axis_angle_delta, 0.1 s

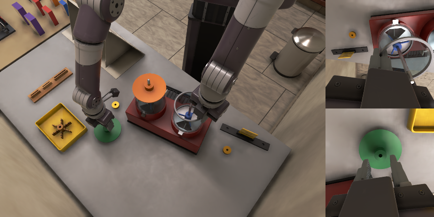R 510 -308 867, -1 0 -100, -26 -97 0, 43. L 455 40 1032, 0 0 -100, -46 -89 0, 4. Base. Camera 756 -5 1667, -42 -12 -90, -27 96 0

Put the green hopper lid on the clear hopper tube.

right position: 0.0 -0.1 -0.5
left position: 0.0 0.0 0.1; rotation: -0.83 0.56 -0.01 0.1; gripper: 0.0
base: 0.0 0.0 0.0
